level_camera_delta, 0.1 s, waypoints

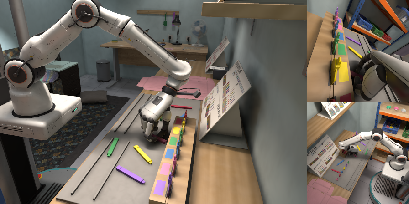R 26 508 737, 0 100 -1, -77 0 -64, 0, tips 25 51 154, 31 81 157, 9 61 97, -14 57 86, -30 57 78. Base. Camera 1315, 1 42 91, 100 -3 0

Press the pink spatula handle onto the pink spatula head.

R500500500501500501500t502518492i498483490m500500497r500501497l500501498 B500500500
